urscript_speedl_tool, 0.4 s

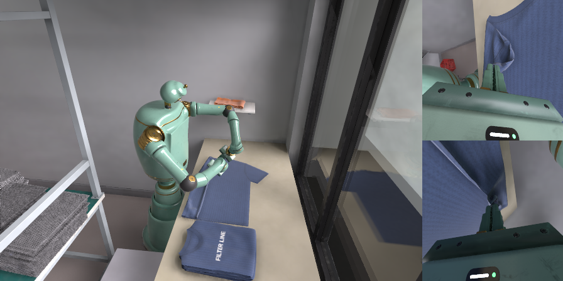R 15 986 1430, -23 66 71, -75 -59 30, 2. L 69 962 1542, -51 71 48, 64 69 -35, 3. Base. Camera 1877, 0 47 88, 100 -1 0

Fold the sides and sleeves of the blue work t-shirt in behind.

speedl(in_tool([0.010, -0.064, 0.027, -0.11, 0.00, 0.06]), a=5) # right
rq_move(255) # right
speedl(in_tool([0.013, 0.086, 0.034, 0.03, -0.01, 0.01]), a=5) # left
rq_move(253) # left
set_base([0.000, 0.000, 0.000])
